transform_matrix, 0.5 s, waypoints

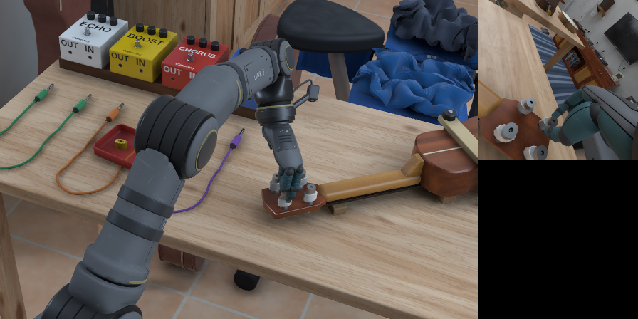R 485 5 77, 0 0 -100, -61 -79 0, 8, tips 13 25 104, 13 53 106, 6 38 52. Base. Camera -300 -484 878, 62 47 -63, 63 -77 5
matrix: 0.795 -0.607 0.001 0.485 -0.607 -0.795 -0.002 0.005 0.002 0.001 -1.000 0.077; gripper: 0.008; thumb: 0.013 0.025 0.104; index: 0.013 0.053 0.106; middle: 0.006 0.038 0.052
base: 0.000 0.000 0.000

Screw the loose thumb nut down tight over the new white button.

matrix: 0.912 0.409 0.001 0.485 0.409 -0.912 0.004 0.005 0.003 -0.003 -1.000 0.077; gripper: 0.009; thumb: 0.013 0.023 0.104; index: 0.013 0.056 0.106; middle: 0.006 0.037 0.059
